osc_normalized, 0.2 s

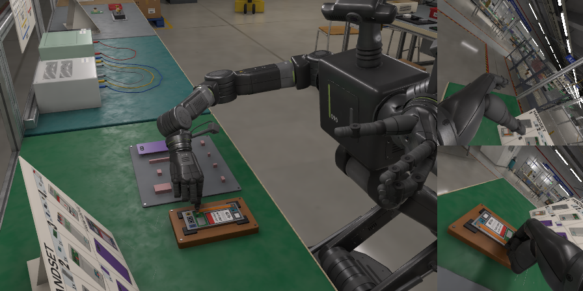R 561 87 34, 0 21 -98, -1 98 21, 0, tips 21 44 80, 18 48 125, 6 44 75, -10 40 66, -22 39 60. L 417 495 381, 99 -6 -15, -4 -99 11, 96, tips 15 12 123, 21 -106 124, 4 -106 125, -13 -107 122, -28 -104 102. Base. Camera 752 903 665, -26 -84 -48, -96 30 0

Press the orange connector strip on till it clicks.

[-0.002, 0.008, 0.004, 0.000, 0.000, 0.000, 1.00, 0.000, 0.000, 0.000, 0.000, 0.000, 0.000, 0.000, 0.000, 0.000, 0.000, 0.000, 0.000, 0.000, 0.000, 0.000, -0.001, -0.002, 0.001, 0.000, 0.000, 0.000, -1.00, 0.000, 0.000, 0.000, 0.000, 0.000, 0.000, 0.000, 0.000, 0.000, 0.000, 0.000, 0.000, 0.000, 0.000, 0.000, 0.000, 0.000, 0.000]
